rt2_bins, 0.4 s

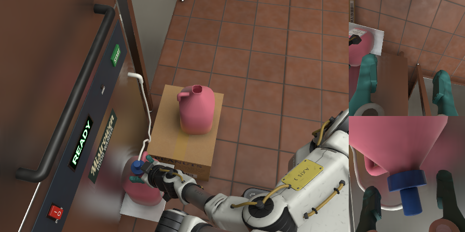R 582 -114 328, 70 -31 -64, 40 92 0, 72. L 403 107 540, 0 0 -100, 0 100 0, 72. Camera 359 184 1329, 14 -45 -88, -98 -22 -4

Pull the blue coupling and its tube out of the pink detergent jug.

0 138 124 119 128 128 128 0 128 128 128 128 128 128 0
